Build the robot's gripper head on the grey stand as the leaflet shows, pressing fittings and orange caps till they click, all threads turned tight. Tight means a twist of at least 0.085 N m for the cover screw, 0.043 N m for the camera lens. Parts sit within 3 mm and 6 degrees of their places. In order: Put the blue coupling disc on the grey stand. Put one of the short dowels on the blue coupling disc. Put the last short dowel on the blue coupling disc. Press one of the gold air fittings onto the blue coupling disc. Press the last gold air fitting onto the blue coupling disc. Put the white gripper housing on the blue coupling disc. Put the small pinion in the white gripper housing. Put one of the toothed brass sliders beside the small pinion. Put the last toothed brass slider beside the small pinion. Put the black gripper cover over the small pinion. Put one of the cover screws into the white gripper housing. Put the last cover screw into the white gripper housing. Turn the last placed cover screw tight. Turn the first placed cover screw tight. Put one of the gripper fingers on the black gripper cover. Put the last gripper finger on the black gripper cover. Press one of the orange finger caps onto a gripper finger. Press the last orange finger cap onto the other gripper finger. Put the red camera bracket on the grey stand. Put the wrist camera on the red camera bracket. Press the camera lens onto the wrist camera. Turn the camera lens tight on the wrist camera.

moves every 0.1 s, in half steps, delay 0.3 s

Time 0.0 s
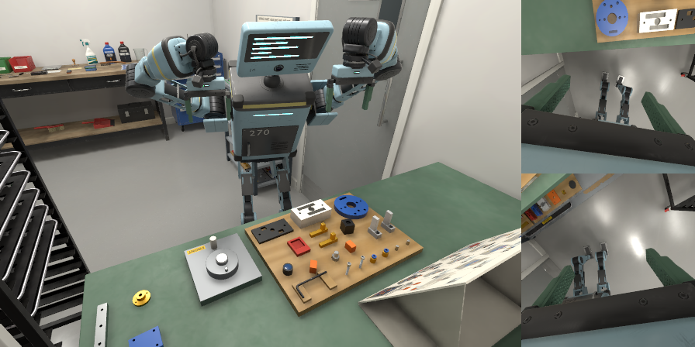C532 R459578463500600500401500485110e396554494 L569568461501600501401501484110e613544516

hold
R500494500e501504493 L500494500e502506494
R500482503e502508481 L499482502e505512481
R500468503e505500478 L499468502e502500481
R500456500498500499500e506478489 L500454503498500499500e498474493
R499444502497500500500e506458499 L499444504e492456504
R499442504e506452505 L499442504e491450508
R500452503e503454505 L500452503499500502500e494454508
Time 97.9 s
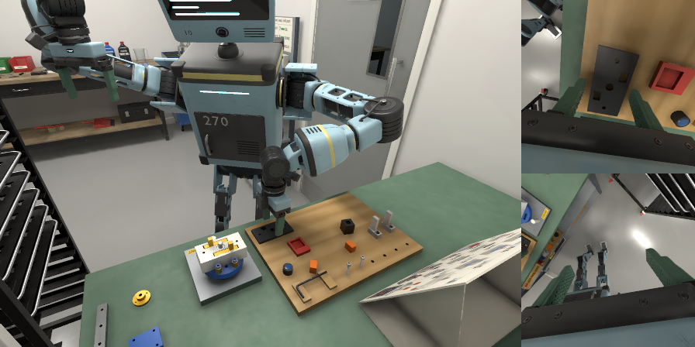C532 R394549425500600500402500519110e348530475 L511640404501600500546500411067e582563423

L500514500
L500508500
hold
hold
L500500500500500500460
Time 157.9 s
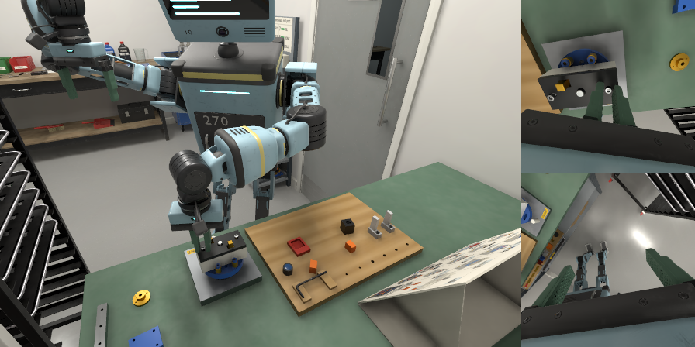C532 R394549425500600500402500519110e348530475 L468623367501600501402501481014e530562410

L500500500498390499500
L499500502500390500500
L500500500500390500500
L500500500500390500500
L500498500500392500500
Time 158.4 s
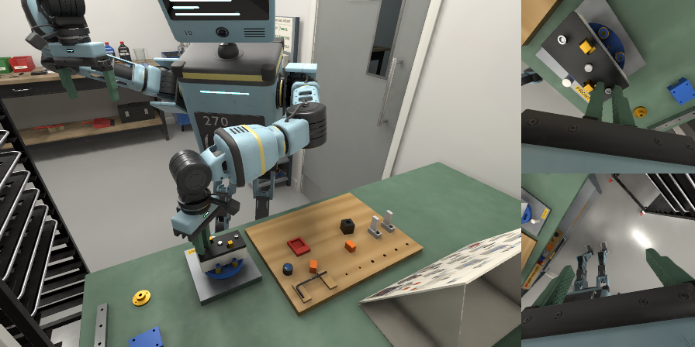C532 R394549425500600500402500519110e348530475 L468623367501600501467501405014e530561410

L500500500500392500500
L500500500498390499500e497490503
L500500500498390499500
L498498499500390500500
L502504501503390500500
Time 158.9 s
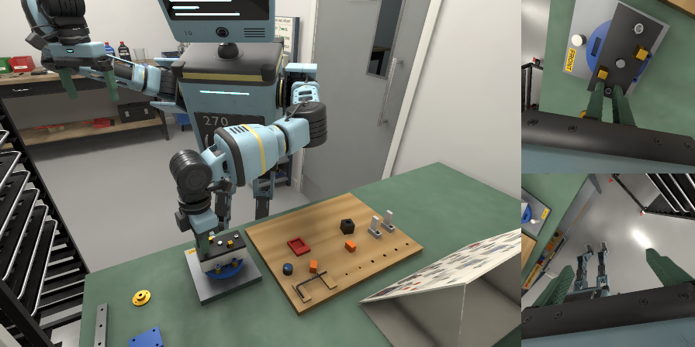C532 R394549425500600500402500519110e348530475 L468623367501600501565500424014e530561410

L501500498500390500500
L501498498498392499500
L500500500500392500500
L499500502500396500500
L500500500500436500500
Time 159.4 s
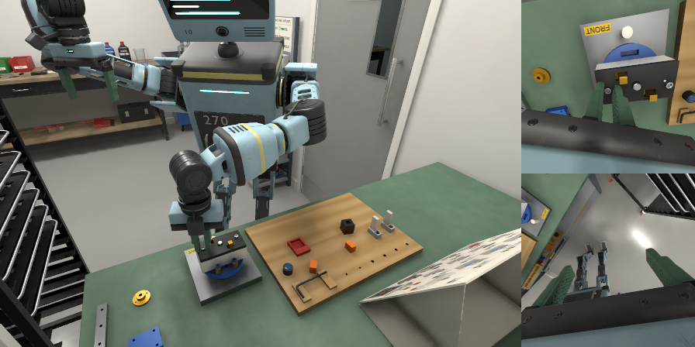C532 R394549425500600500402500519110e348530475 L468623367501600501600499508014e529559411

hold
hold
hold
L500500500501500498486
hold
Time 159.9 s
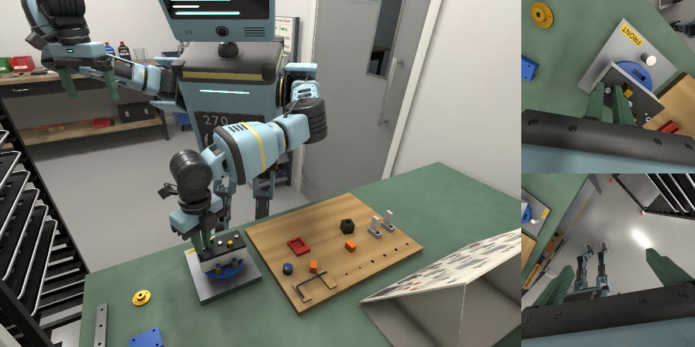C532 R394549425500600500402500519110e348530475 L468623367501600501564499577014e529558411

L500500503500500500500
hold
hold
hold
L500500500500542500500
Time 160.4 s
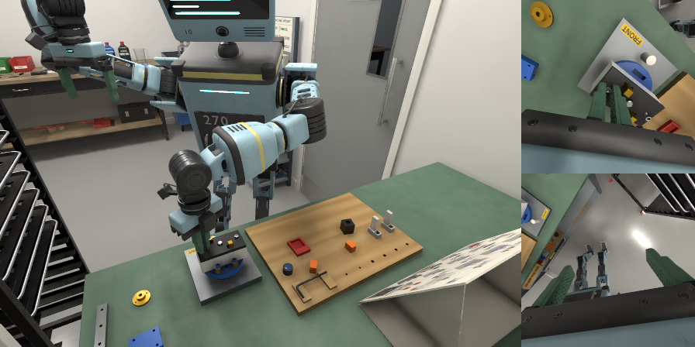C532 R394549425500600500402500519110e348530475 L468623367501600501563499577008e529558411

L500500500500586500500
L502500501500600500500e501498498
L502500501500600500500
L502500501500600500500
L502500501500602500500
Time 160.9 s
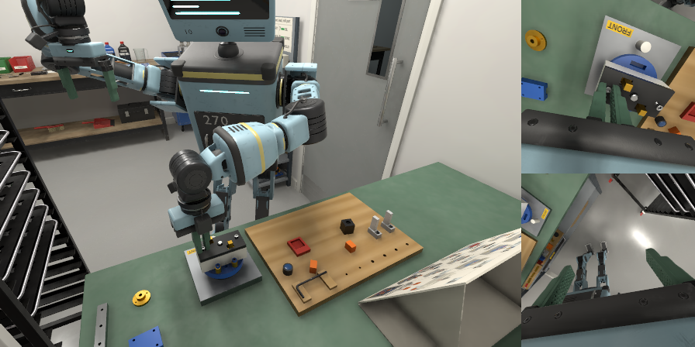C532 R394549425500600500402500519110e348530475 L468623367501600501584499554008e529559411

L502500501500602500500
L502500501501600498500
L502500501501600498500
L502500501500600500500
L502500501502602501500
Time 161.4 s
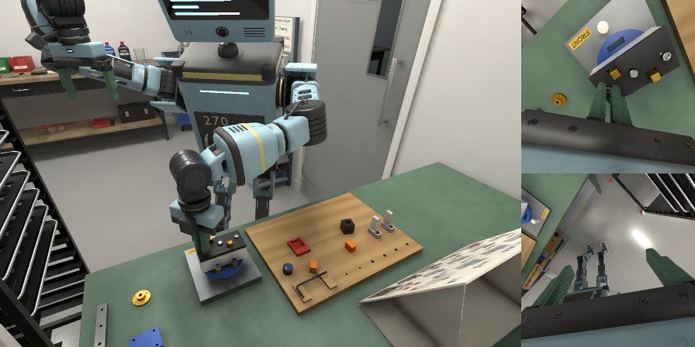C532 R394549425500600500402500519110e348530475 L468623367501600500588499453008e530560411

L502500501500602500500
L502500501500600500500
L502500501501600498500
L502500501501600498500
L502500501502602501500
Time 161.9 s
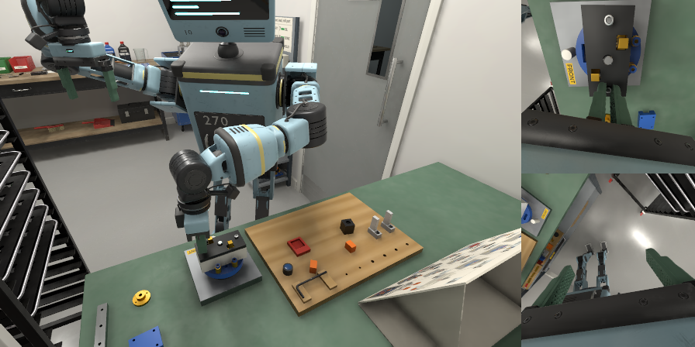C532 R394549425500600500402500519110e348530475 L468623367501600500522500402008e530561411

L503500500502600501500
L503500500500600500500
L502500501500602500500
L502500501501600498500
L502500501501600498500e497494500
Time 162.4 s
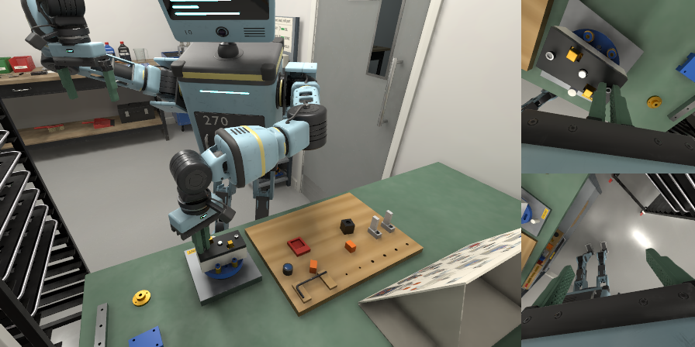C532 R394549425500600500402500519110e348530475 L468623367501600501426501433008e530562410

L502500501500600500500
L502500501500602500500
L502500501500594500510
L502500501500558500506
hold
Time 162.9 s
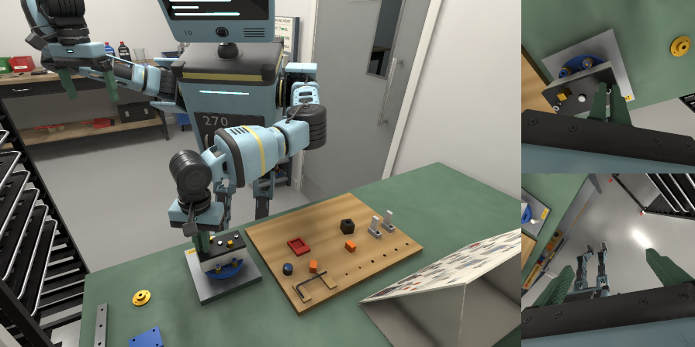C532 R394549425500600500402500519110e348530475 L468623366501600501403501522007e530562410

hold
L499498502501492498500
L499498502501454498500
L500500500500412500500
L500500500500394500500
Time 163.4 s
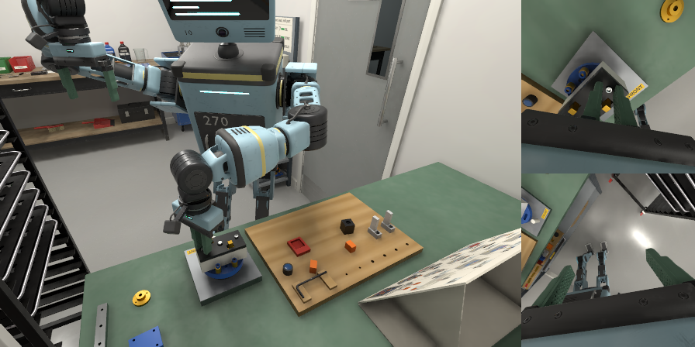C532 R395549425500600500402500519110e348530475 L468623367501600501416500554017e530563410

L500500500500390500500
L498500499498390499500
L500500500498392499500
L500500500500392500500
L500500500500390500500
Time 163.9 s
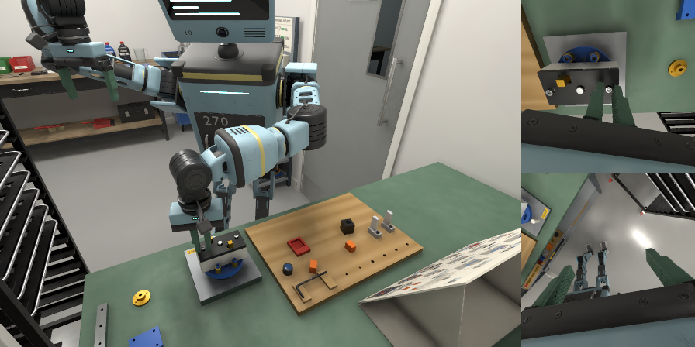C532 R395549425500600500402500519110e348530475 L468623367501600501404501472013e530562410

L500500500500390500500e499490502
L500500500500390500500
L500500500500392500500
L500504500500390500500
L500500500498390499500
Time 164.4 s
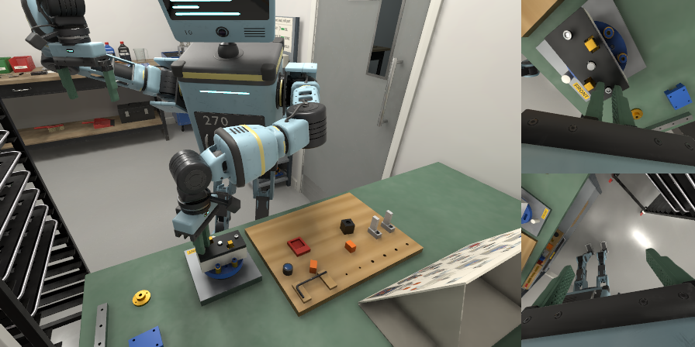C532 R395549425500600500402500519110e348530475 L468623367501600501466501406013e530561411

L500498500498390499500
L500500500500390500500
L500500500500392500500
L500500500500390500500
L500498500500390500500
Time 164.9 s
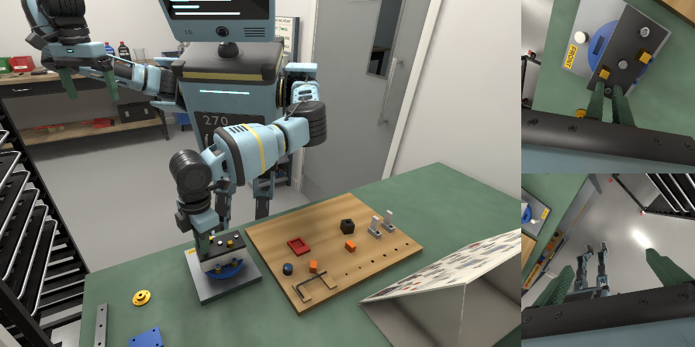C532 R395549425500600500402500519110e348530475 L468623367501600501571500430013e530560411

L500500500500390500500e497490500
L500500500500390500500
L500500500501390498500
L500500500501398498500
L500500500500436500500
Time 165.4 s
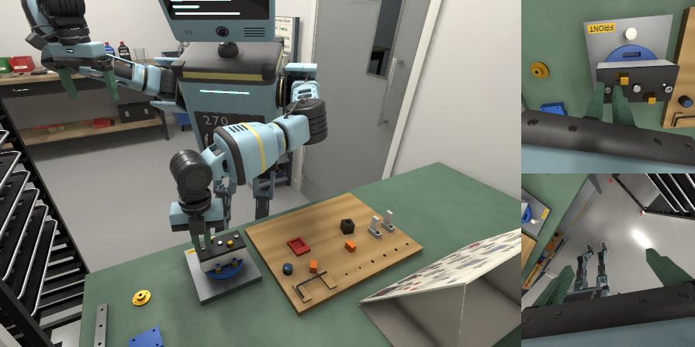C532 R395549425500600500402500519110e348530475 L468623367501600501599499516013e530559411

hold
hold
L500500500500500500500
hold
L500500500500500500486
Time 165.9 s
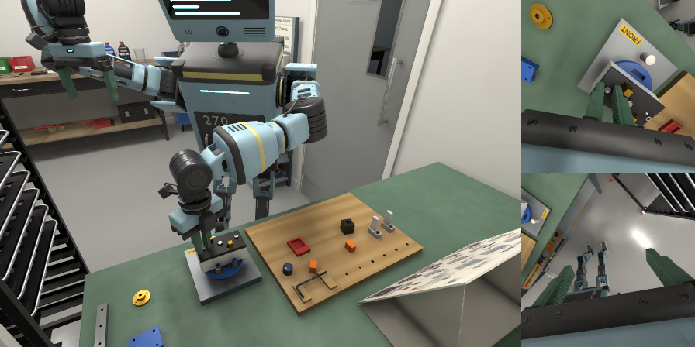C532 R395549425500600500402500519110e348530475 L468623367501600501565499576013e529558411

hold
hold
hold
hold
hold
L502500501500540500500
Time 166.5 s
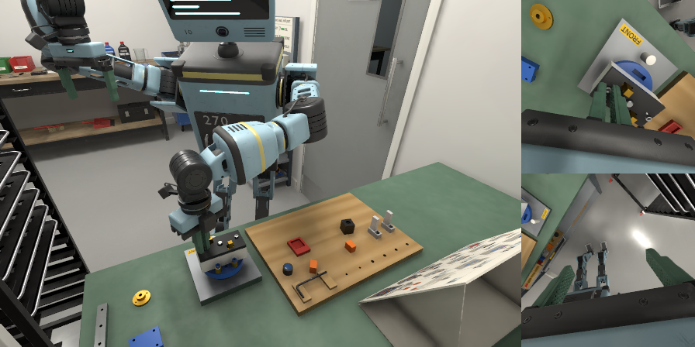C532 R394549425500600500402500519110e348530475 L468623367501600501565499576008e529558411

L502500501500572500500
L502500501501552498500
L502500501501518498500
L502500501500504500500
hold
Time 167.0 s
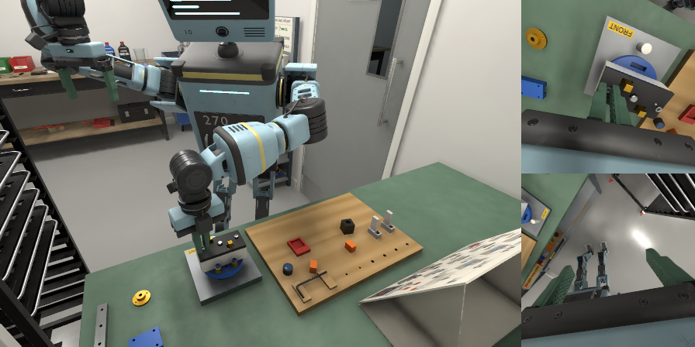C532 R394549425500600500402500519110e348530475 L468623367501600501583499556007e530558411

hold
L502500501500528500500
L502500501500558500500
L502500501500568500500
L502500501500564500500
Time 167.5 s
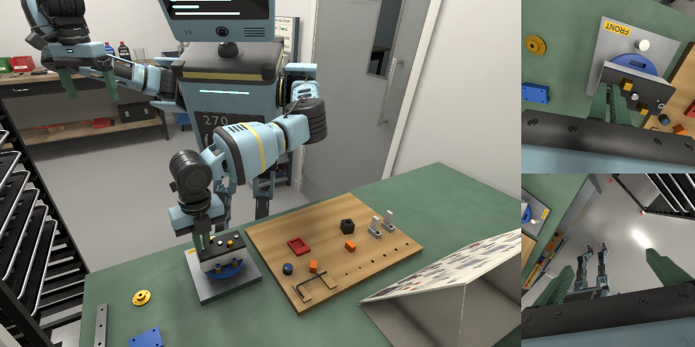C532 R394549425500600500402500519110e348530475 L468623367501600501587499549007e530559411

L502500501500540500500
L502500501501514498500
L502500501501504498500
hold
L502500501500506500500
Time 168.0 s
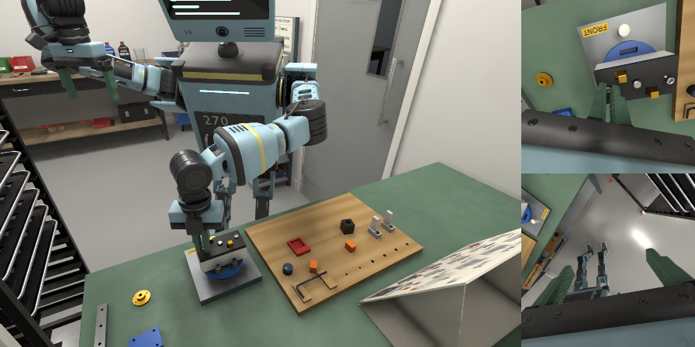C532 R394549425500600500402500519110e348530475 L468623367501600501600499500007e530559411

L502500501500530500500
L502500501500556500500
L502500501500566500500
L502500501500564500500
L502500501500542500500
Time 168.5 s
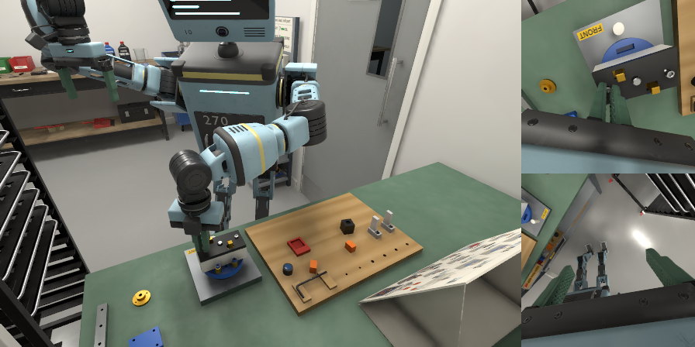C532 R394549425500600500402500519110e348530475 L468623367501600501599499484007e530560411

hold
hold
L500500500500542500500
L501500498500584500500
L500500500500600500500
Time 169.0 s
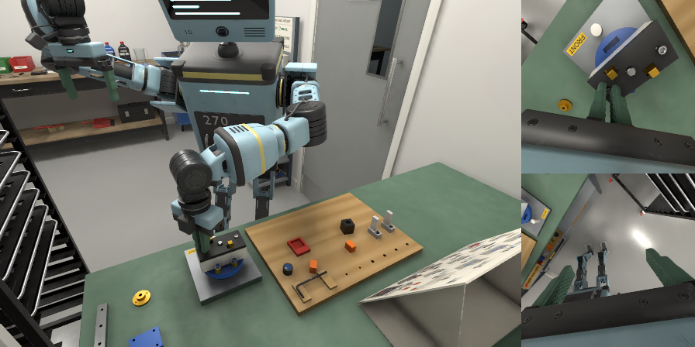C532 R394549425500600500402500519110e348530475 L468623367501600501586499450008e530560411

L500500500500600500500
L500500500502598501500
L500500500502598501500
L500500500500598500500
L499500502500600500500e498496499
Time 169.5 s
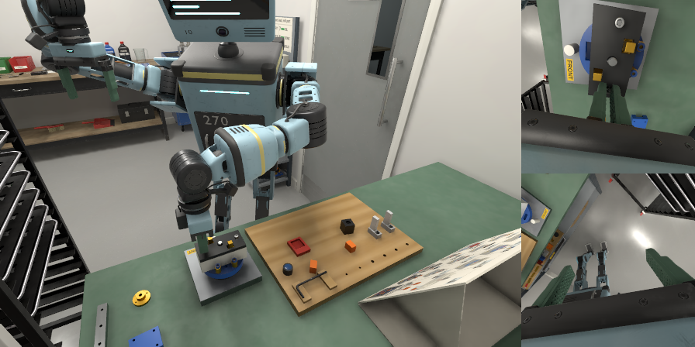C532 R395549425500600500402500519110e348530475 L468623367501600501526500403008e530561411

L499500502502600501500
L499500502502598501500
L502500501500598500500
L502500501500598500500
L502500501501600498500
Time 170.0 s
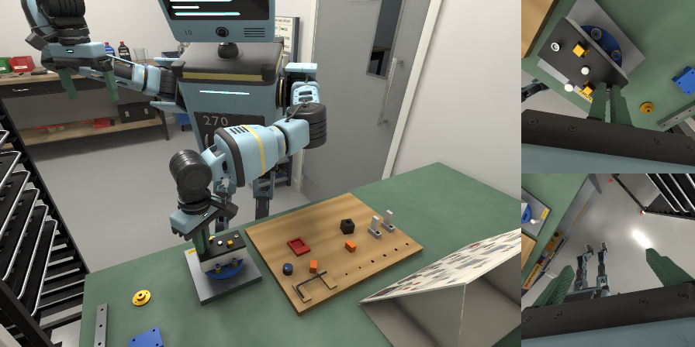C532 R394549425500600500402500519110e348530475 L468623367501600501438501422008e530561410

L502500501500594500500
L500500500500558500500
L501500498
hold
L501500498500500500500
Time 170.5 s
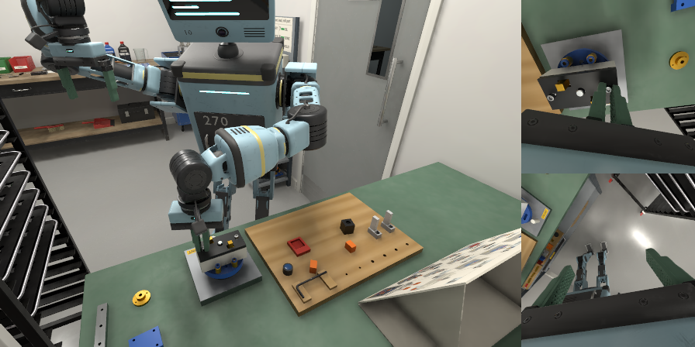C532 R394549425500600500402500519110e348530475 L468623367501600501400501493008e530562410

hold
hold
L501500498500500500510
L501500498500500500508
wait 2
L499496502
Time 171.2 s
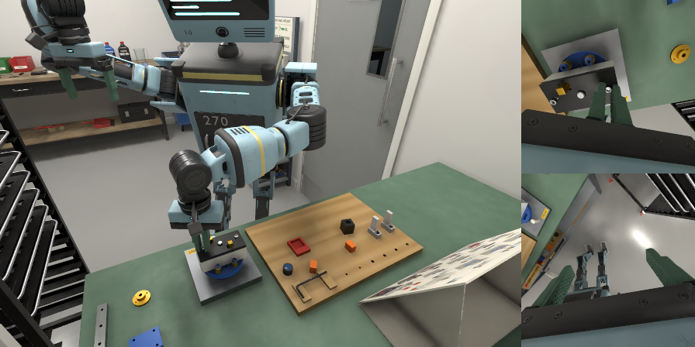C532 R394549425500600500402500519110e348530475 L468623367501600501400501502016e530563410

L502478501
L509458505
L537454517
L566464530500498500500
L579482536
L575504535500500500500e589492510
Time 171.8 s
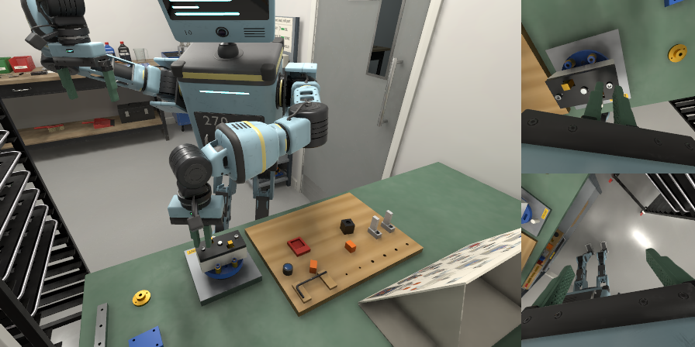C532 R394549425500600500402500519110e348530475 L469618367501600501400501502016e531560410

L551522523500500500500
L526530513500492500500
L511522506502458501500
L503508500502420501500
L500500500500402500500
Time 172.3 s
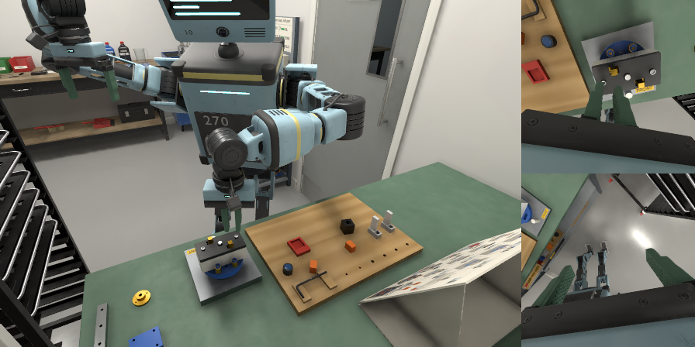C532 R395549425500600500402500519110e348530475 L486615375501600500400501501016e553557412

L500500500501398498500
L500500500500398500500e497492500
L500500500500398500500
L500500500500400500500
L500502500502400501500
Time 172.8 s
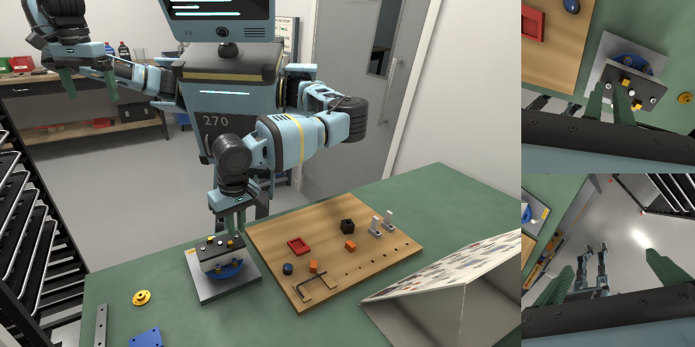C532 R395549425500600500402500519110e348530475 L487618376501600500417500444016e554558412

L500500500500400500500
L500498500500400500500e500490500
L500500500500400500500
L500500500500400500500
L500498500500398500500
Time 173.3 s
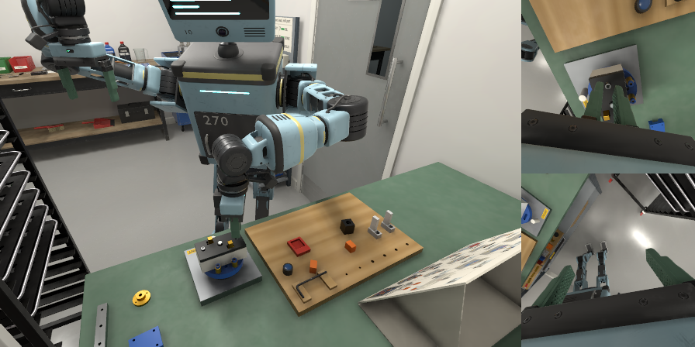C532 R395549425500600500402500519110e348530475 L487618376501600500508500400016e554557412

L500500500500400500500
L500500500500398500500e499492502
L500500500500400500500
L500500500500400500500
L499502502502398501500
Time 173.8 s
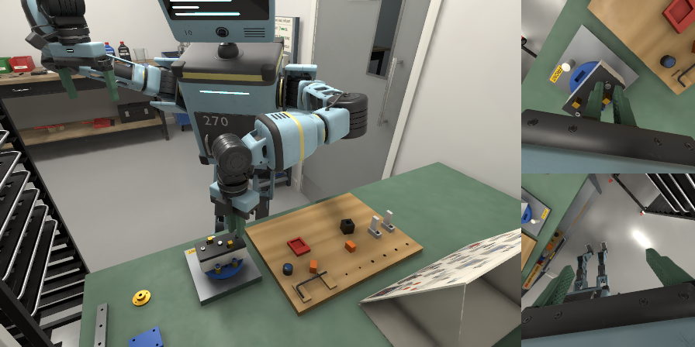C532 R395549425500600500402500519110e348530475 L488618376501600500586499449016e554556412

L500500500500398500500
L500500500500408500500e497488500
L500500500500442500500
L500500500500480500500
L500500500
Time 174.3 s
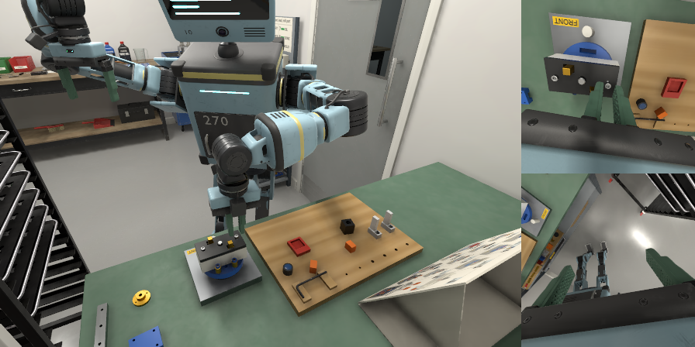C532 R395549425500600500402500519110e348530475 L488618376501600500591499542016e554554413

hold
hold
L500506500
L499514502501500498500
L500518500
L500516500
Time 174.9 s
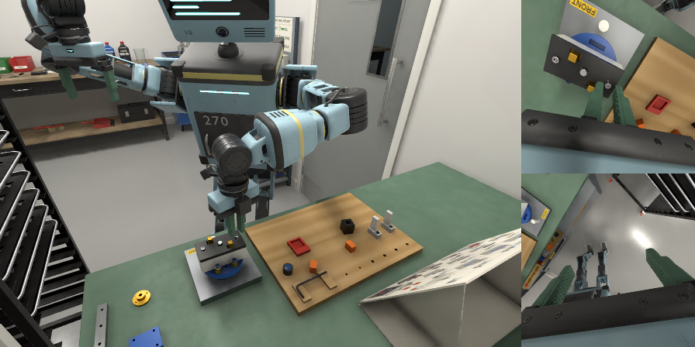C532 R395549425500600500402500519110e348530475 L487618376501600500577500564016e554553413

L500512500
L500508500
hold
L500502500
L500502500500500500484
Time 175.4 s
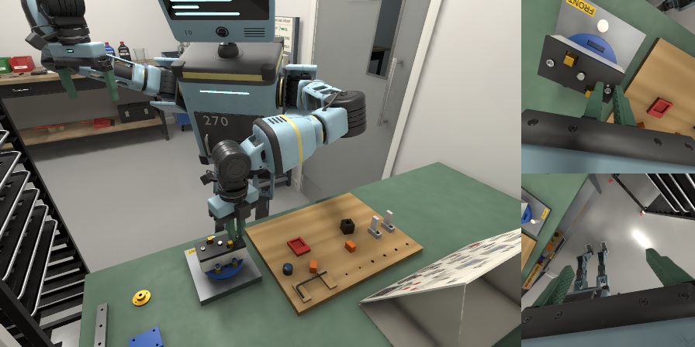C532 R394549425500600500402500519110e348530475 L487622376501600501577499564016e553555412

hold
hold
hold
hold
hold
